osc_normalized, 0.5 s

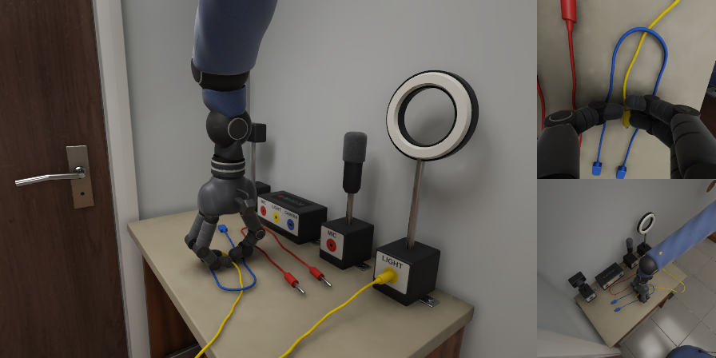R 727 41 4, 1 8 -100, -100 6 -1, 4, tips 0 -16 158, 15 7 160, -15 15 160. Base. Camera 478 -466 304, 55 80 -23, 83 -56 2

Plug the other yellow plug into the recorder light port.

[0.006, 0.009, 0.113, 0.015, -0.002, -0.014, 1.00, 0.000, -0.005, 0.010, 0.000, 0.000, 0.000, 0.000, 0.007, 0.005, 0.000, 0.000, 0.000]
